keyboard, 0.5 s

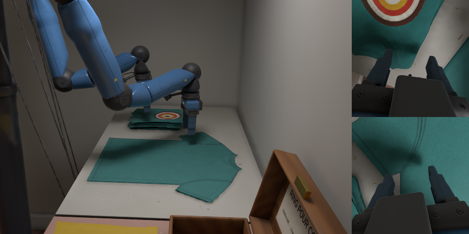R 63 519 1387, 0 100 0, 22 0 -98, 64. L -116 478 1537, 9 99 8, 22 5 -97, 64. Base. Camera 580, 1 32 95, 100 -2 0

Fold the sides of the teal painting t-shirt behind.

R> d35 f8 w47 e8 x14 L> a62 f32 s77 e8 j2 x14
